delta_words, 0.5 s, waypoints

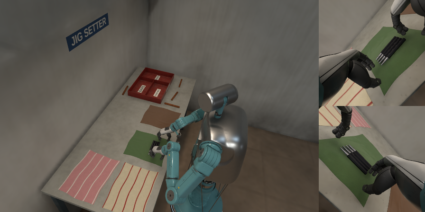R 115 1246 1031, 0 100 0, -98 0 20, 42, tips 15 18 124, 21 74 126, 4 75 125. L 64 1236 861, 0 100 -1, 90 0 -44, 40, tips 15 -19 124, 21 -75 126, 4 -74 126. Base. Camera 1292, 4 66 75, 100 -6 0

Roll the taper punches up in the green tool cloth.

R right 14 down 32 away 1 ccw 1 close 3t500501500i500499500m500499500 L right 8 down 42 away 9 tipaway 0 open 1t500500500i500500500m500499500 B500500500
